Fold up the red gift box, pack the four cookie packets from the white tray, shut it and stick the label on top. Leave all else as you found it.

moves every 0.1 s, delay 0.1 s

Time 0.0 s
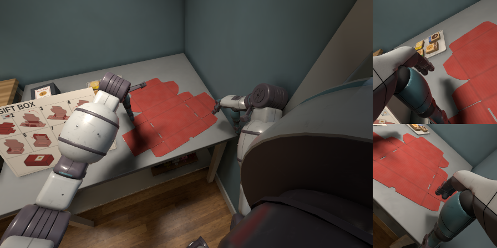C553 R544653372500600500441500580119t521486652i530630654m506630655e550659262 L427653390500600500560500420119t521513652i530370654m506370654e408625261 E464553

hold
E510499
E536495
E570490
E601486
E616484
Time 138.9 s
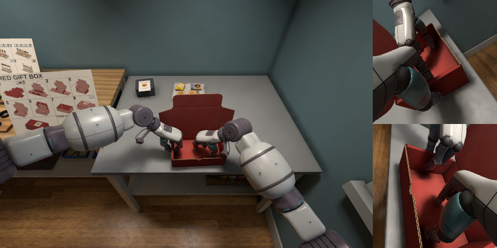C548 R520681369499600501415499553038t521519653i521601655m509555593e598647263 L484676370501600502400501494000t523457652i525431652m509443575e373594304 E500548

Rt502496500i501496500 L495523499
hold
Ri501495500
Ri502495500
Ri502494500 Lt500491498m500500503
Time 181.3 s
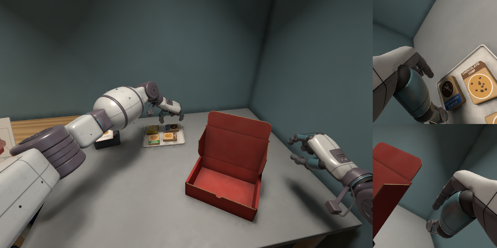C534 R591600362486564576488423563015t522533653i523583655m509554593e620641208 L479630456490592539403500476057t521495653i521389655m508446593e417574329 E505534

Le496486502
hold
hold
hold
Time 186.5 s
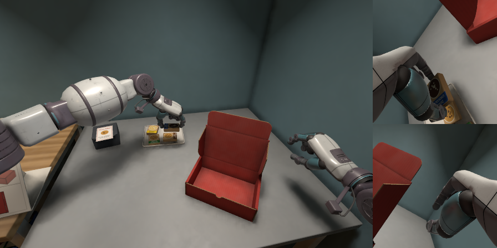C534 R591600361486564576488423563015t522533653i523583655m509554593e620641207 L483615418497596527400498494046t521488653i521399655m509444578e387562319 E505534

L506500444490506500500e481500488
L506499444491506500500e482500488
L507500444491506500500e484500489
L507499444491505499500
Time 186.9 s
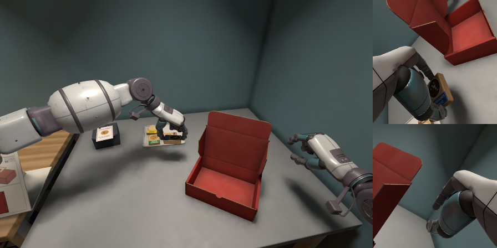C534 R591600361486564575488423563015t522533653i523583655m509554593e620641207 L486615395498599517400498502046t521488653i521399655m509444578e379562314 E505534

L507500444491505499500
L509500445492506499500
L518501450496507499500e494501495
L529504457501508498500
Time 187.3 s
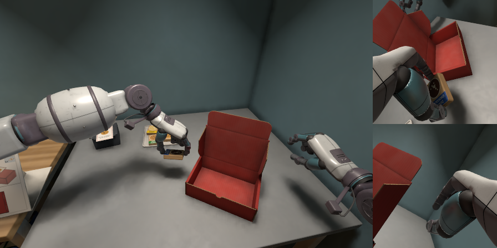C534 R591600361486564576488423563015t522533653i523583655m509554593e620641207 L489615372500600507400499509046t521488653i521399655m509444578e373563309 E505534

L540506469506509497500
L547508479511510496500
L550508486514510496500e522509514
L550508487515510496500e524509514
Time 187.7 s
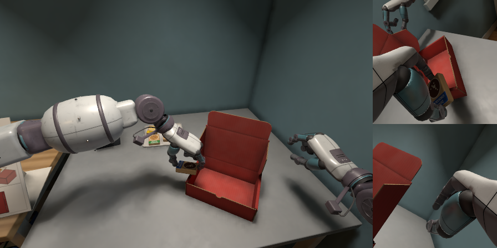C534 R591600362486564576488423563015t522533653i523583655m509554593e620641208 L504617359504599514402501521046t521488653i521399655m509444578e376566311 E505534

L550508487515510495500e525510514
L550509487515510495500e526513513
L546514492514509495500e526515511
L540519497512507496500e525517509
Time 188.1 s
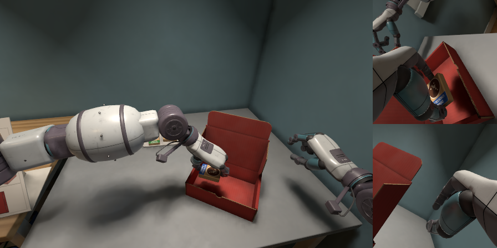C534 R591600361486564575488423563015t522533653i523583655m509554593e620641208 L525620355513593533406501535046t521488653i521399655m509444578e387569317 E505534

L528527506508504497500e521518505
L516533512
L508535517501501499500
L506535517
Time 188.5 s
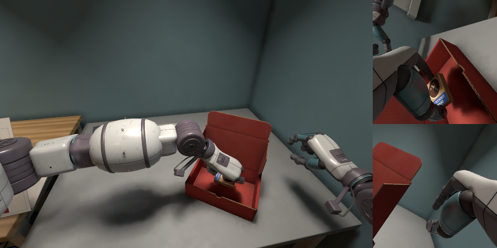C534 R591600362486564576488423563015t522533653i523583655m509554593e619641208 L538630357519589543409500541046t521488653i521399655m509444578e396577320 E505534

L505528514
L504519509
L502509504
L500503502
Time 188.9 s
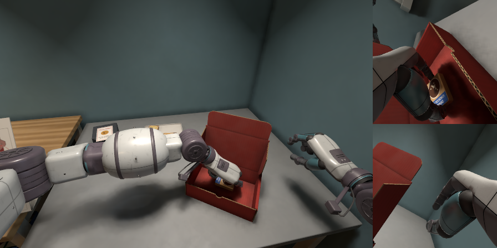C534 R591600362486564575488423563015t522533653i523583655m509554593e619641207 L540642362519589542409500542046t521488653i521399655m509444578e400583319 E505534

hold
hold
L500500500
Lt500492500i501507500
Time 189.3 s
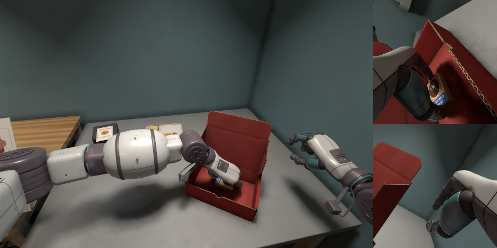C534 R591600362486564576488423563015t522533653i523583655m509554593e620641207 L540642363520588542409500542046t521488653i521399655m509444578e400583320 E505534

L500499500t500499500i500501500
Lt500501500i500499500
L500498499
L499495497t500501500i500499500
L497486494t500501500
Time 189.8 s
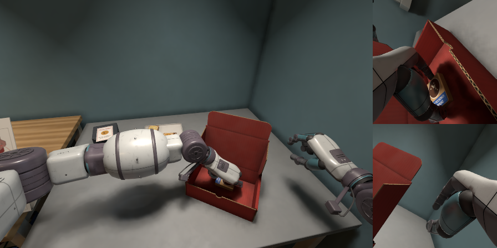C534 R591600362486564576488423563015t522533653i523583655m509554593e620641207 L540642363519588542409500542049t521490653i521397655m509444578e400583320 E505534

L494476489t500504500i500496500e490486501
L491464484t500504500i500495500m500501506e486480501
L488459481499498500500t500502500m500502509e483479499
L482462486496493500500m500502509
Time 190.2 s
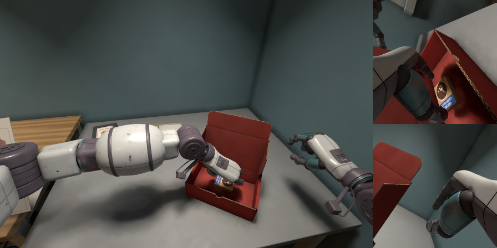C534 R591600361486564576488423563015t522533653i523583655m509554593e620641207 L538633358520588543409500542053t521493653i521393655m509445580e396578319 E505534

L477472492494488499500m499500508
L474484500492484499500
L474492504491482499500m500499504
L474496506491482499500
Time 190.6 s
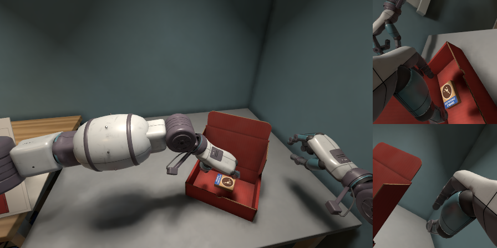C534 R591600362486564576488423563015t522533653i523583655m509554593e620641208 L529621354514591539404503527054t521493653i521391655m508446591e387573317 E505534

L474496507491482499500
L474495506491482499500e483495490
L474496506491482500500
L474496506492482500500
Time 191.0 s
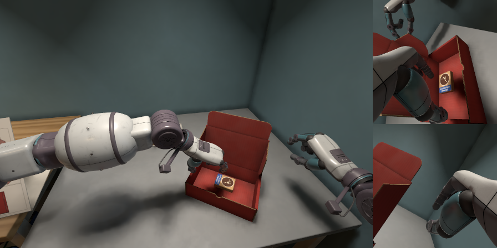C534 R591600362486564576488423563015t522533653i523583655m509554593e620641207 L518619356507595530400507501054t521493653i521391655m509446593e380572312 E505534

L474495507492482499500
L474495506492482499500
L474496506491483499500
L474497507491482499500
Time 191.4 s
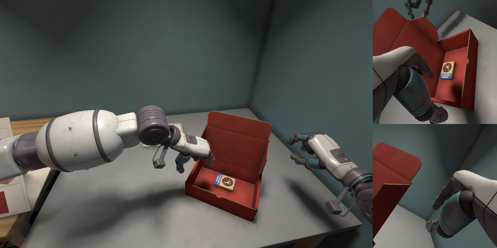C534 R591600361486564576488423563015t522533653i523583655m509554593e620641207 L507617358502598519403507475054t521493653i521391655m509446593e373571307 E505534

L474496508492482499500
L474497509493482500500e486493490
L474496512493482500500e488492492
L474497517494481499500e491494493
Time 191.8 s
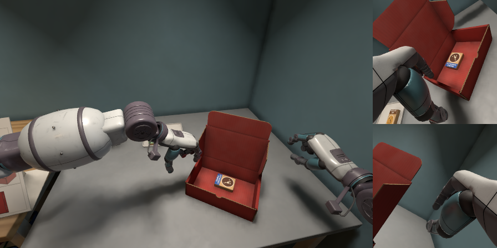C534 R591600361486564576488423563015t522533653i523583655m509554593e620641207 L497616361500600508413504451054t521493653i521391655m509446593e368569302 E505534

L476499523495481499500
L477500531497481500500
L478501537498480500500
L479502541500480500500
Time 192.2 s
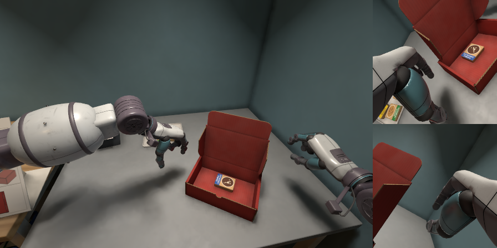C534 R591600361486564576488423563015t522533653i523583655m509554593e620641208 L487615370500600500429500430054t521493653i521391655m509446593e365568300 E505534

L479502543501480500500e506499506
L479502544501480501500
L480502544501480501500
L480502543501480501500
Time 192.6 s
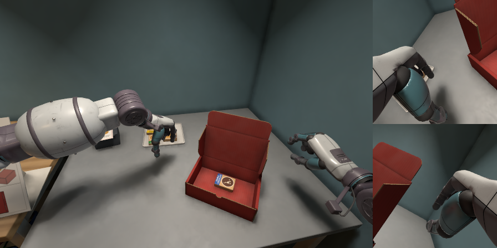C534 R591600361486564576488423563015t522533653i523583655m509554593e620641208 L478616386501600499452499412054t521493653i521391655m509446593e367568302 E505534

L480502544501480501500
L480502544501480501500e515500512
L480503543501480501500e516499513
L479502543501480501500e518499514
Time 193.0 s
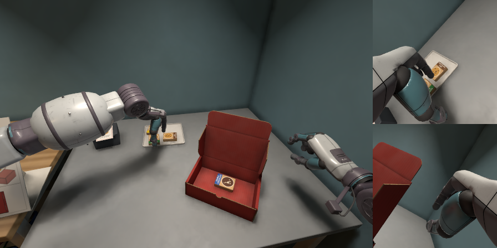C534 R591600361486564576488423563015t522533653i523583655m509554593e620641208 L469617404501600499478499402054t521493653i521391655m509446593e372569307 E505534

L480504543501480501500e520501515
L481507544502481501500e522502515
L483517538501483501500e522506513
L488531527501488501500e518512508
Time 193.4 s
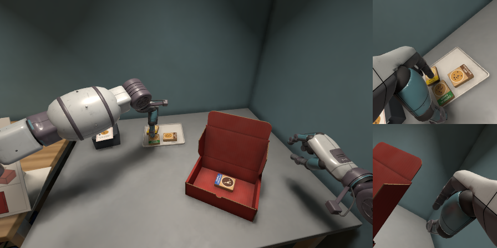C534 R591600361486564575488423563015t522533653i523583655m509554593e619641208 L461618422501600499506499400054t521493653i521391655m509446593e380569313 E505534

L493536515501493501500e512514503
L497525506
hold
hold
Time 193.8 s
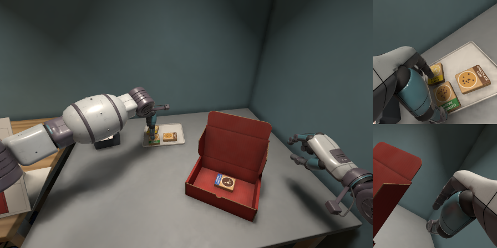C534 R591600361486564575488423563015t522533653i523583655m509554593e620641207 L457630429500600499518499402054t521493653i521391655m509446593e386573315 E505534

hold
L501506499501492500500
L501511498500484500500
L502515497500480500500
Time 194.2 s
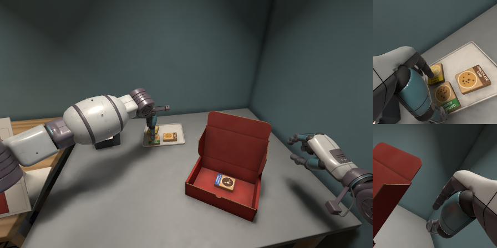C534 R591600362486564576488423563015t522533653i523583655m509554593e620641208 L457630430500600500522500402054t521493653i521391655m509446593e386574315 E505534

L501513498500481501500
L501516498500486501500
L500517499500491501500
L500518500e505505501
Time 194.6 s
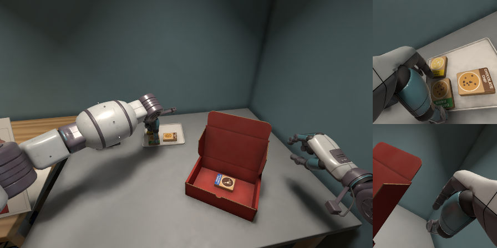C534 R591600362486564576488423563015t522533653i523583655m509554593e619641208 L457636429500600500545500411054t521493653i521391655m509446593e392578317 E505534

L500515500
L500509500i500501500
hold
hold
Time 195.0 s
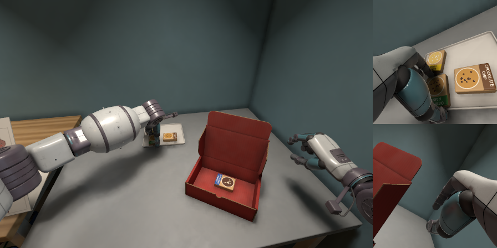C534 R591600361486564576488423563015t522533653i523583655m509554593e620641207 L457642428500600500548500412055t521493653i521390655m509446593e393580317 E505534

L500500500
hold
Lt500496500
Lt500495500
Lt500495500
Lt500499500i500502500
Lt500496500i500506500m500500499
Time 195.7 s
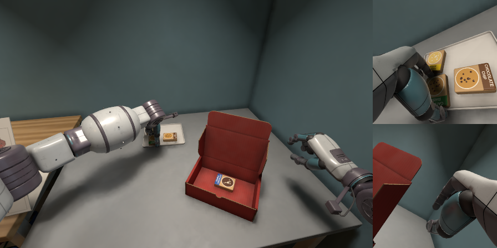C534 R591600361486564576488423563015t522533653i523583655m509554593e620641208 L457642428500600500548500412051t521490653i521391655m509446593e393580317 E505534

Lt500495500i500507500m500500496
L500498500t501493500i501508500
L500495500t501491500i501509500m500500496
L500487500t501490500i501510500m500500496
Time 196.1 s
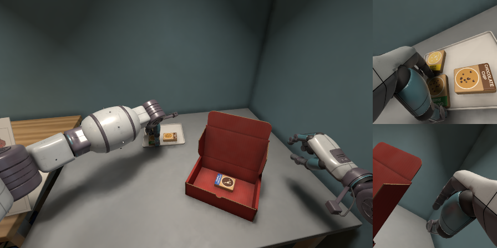C534 R591600361486564576488423563015t522533653i523583655m509554593e620641207 L457642428500600500548500412049t521489653i521393654m509446590e393580317 E505534

L500477500t500489500i500511500m500500496
L500465500t500488499i500512500m500500496
L500457500t500487499i501513500m500500496e495480504
L500462500
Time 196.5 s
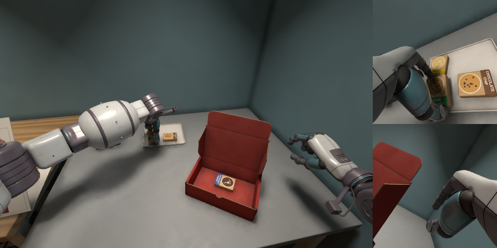C534 R591600361486564576488423563015t522533653i523583655m509554593e620641207 L457633428500600500548500412048t521488653i521394654m509446585e392577318 E505534

L500479500m500500497
hold
Lm500499497
hold
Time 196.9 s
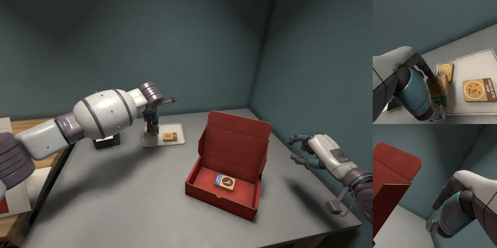C534 R591600361486564576488423563015t522533653i523583655m509554593e620641208 L457623428500600500548500412048t522488653i521394654m509445581e391572319 E505534

L501497498500501500500
L505486488500506500500
L511476478500511500500
L515480468500516500500
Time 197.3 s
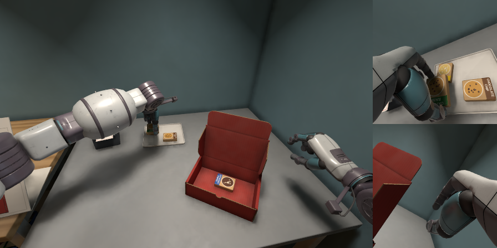C534 R591600361486564575488423563015t522533653i523583655m509554593e620641207 L458622427500600500545500411048t522488653i521394654m509445579e390572318 E505534

L517491463500519500500e476496486
L518499460499520500500e475498484
L519499461499520499500e478498485
L519500460499520499500e480501485
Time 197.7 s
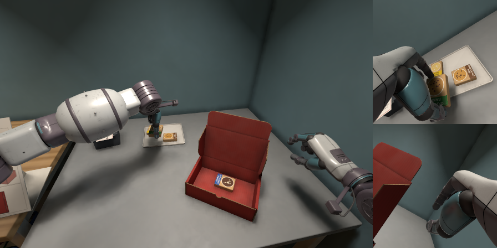C534 R591600362486564576488423563015t522533653i523583655m509554593e620641208 L465616413499600501522501403048t522488653i521394654m509445579e381570313 E505534

L518499461499520499500e481500486
L519500460499520500500e483500487
L519500460499520500500e485499488
L519500460499520499500e486497489
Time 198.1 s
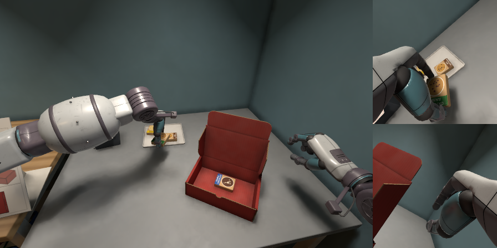C534 R591600362486564576488423563015t522533653i523583655m509554593e620641207 L473616397499600501495501400048t522488653i521394654m509445579e373570307 E505534

L519500461499520499500
L519500461499520499500
L519499461499520499500
L519499461499520500500
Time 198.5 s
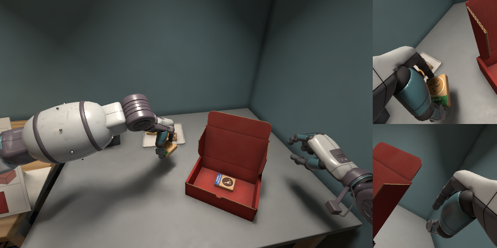C534 R591600362486564576488423563015t522533653i523583655m509554593e620641208 L481616381500600501467501406048t522488653i521394654m509445579e368570303 E505534

L519499463499521500500
L522500467499521500500
L523501472499520499500e501498502
L526502477500520499500e506498506
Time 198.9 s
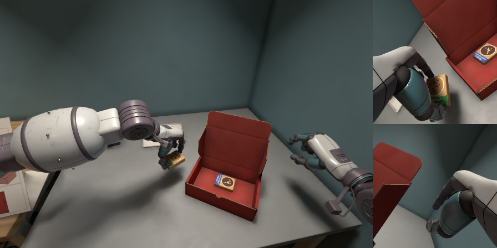C534 R591600362486564576488423563015t522533653i523583655m509554593e620641208 L488616366499600501442501419048t522488653i521394654m509445579e366570301 E505534

L526502483500520500500
L528502487500520500500
L528503489500520500500
L529504490500520499500
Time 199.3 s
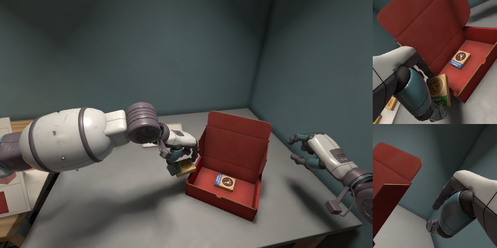C534 R591600362486564576488423563015t522533653i523583655m509554593e620641208 L499616358499600502422501438048t522488653i521394654m509445579e370570305 E505534

L529503490501520499500
L529503490501520499500
L528502490501520500500e521500515
L528503491500520500500e523499516
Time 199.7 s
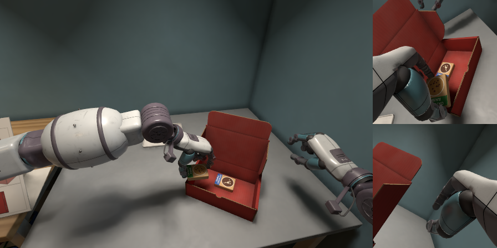C534 R591600361486564576488423563015t522533653i523583655m509554593e620641208 L511617354501600503407502463048t522488653i521394654m509445579e377571310 E505534

L529502491500519500500
L529503490501519500500
L529504490501519500500
L527511491501519500500
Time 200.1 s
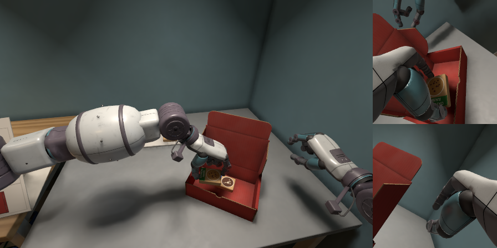C534 R591600361486564575488423563015t522533653i523583655m509554593e619641208 L523619350501600504401502490048t522488653i521394654m509445579e387572317 E505534

L524519493500517499500
L516529496500510499500e517514504
L507536500500504500500
L501539502
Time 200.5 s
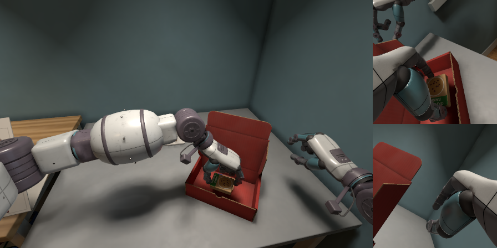C534 R591600361486564575488423563015t522533653i523583655m509554593e619641208 L532626348503600504401502512048t522488653i521394654m509445579e397576320 E505534

L500537501
L500528501
L500519501
L500509501
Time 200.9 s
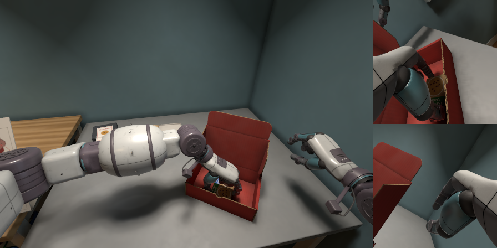C534 R591600361486564575488423563015t522533653i523583655m509554593e620641208 L533640348502600504401502513048t522488653i521394654m509445579e399583319 E505534

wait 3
L500500500t500494500i501507500
Lt501500500i500501500
L500499500t500501500i500499500
L500496500
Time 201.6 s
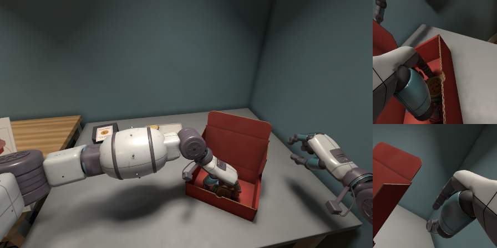C534 R591600361486564576488423563015t522533653i523583655m509554593e620641208 L533642348502600505401502513049t521489653i522393654m509445579e399584318 E505534

L500488499t500501500i500499500e498492502
L499478499i500499500e497487504
L499464498t500505500i500495500m500500501e496481505
L498455498500499500500t500506500i500496500m500501506e495479505
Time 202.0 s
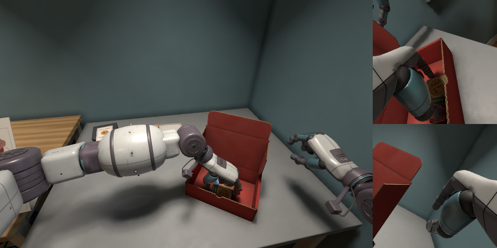C534 R591600361486564576488423563015t522533653i523583655m509554593e620641207 L533638348502600505401502513051t521490653i521391654m509445579e398582319 E505534

L490454502500495500500i500499500m500500507e488477502
L480464505499490500500t500502500i500501500m500500507e479481496
L470478509498485500500m500500507e471486489
L465489511498482500500m500501506
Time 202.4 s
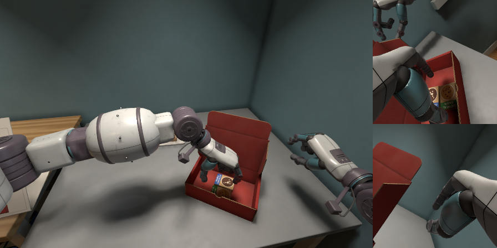C534 R591600361486564576488423563015t522533653i523583655m509554593e619641207 L528621349502600505400502506058t521495653i521388654m509445586e393573320 E505534

L463496512498480500500m500500505
L463497513499480500500
L463497513499480500500
L463497512499481500500e471492481
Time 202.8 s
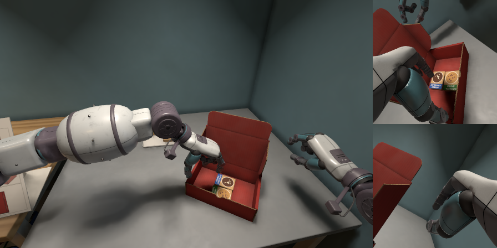C534 R591600362486564576488423563015t522533653i523583655m509554593e620641207 L514618353501600503402502479058t521496653i521389654m509445592e380571312 E505534

L463496513499481500500
L464496514499480501500
L464497519499480501500
L465498525499481500500
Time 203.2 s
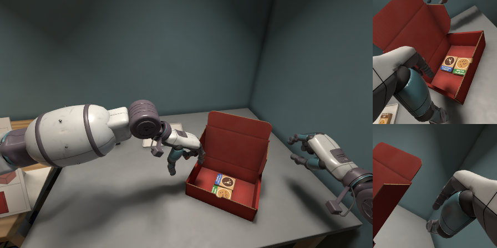C534 R591600361486564576488423563015t522533653i523583655m509554593e620641208 L499616359501600501412501453058t521496653i521389654m509445593e369568304 E505534

L468499536499482500500
L472501544500483500500e498496499
L476502551500484501500e503496504
L477502552500485501500e507497507
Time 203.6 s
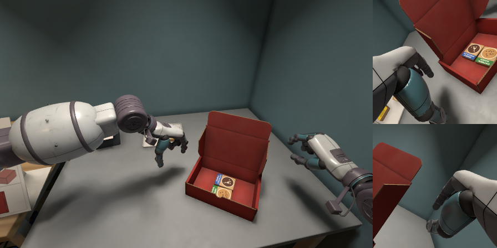C534 R591600361486564576488423563015t522533653i523583655m509554593e620641208 L486616372501600500427501432058t521496653i521389654m509445593e365567301 E505534

L478501553501485501500e510499509
L478502553501485500500e511500510
L479502553501486500500e513501512
L479502553501486501500e515501513
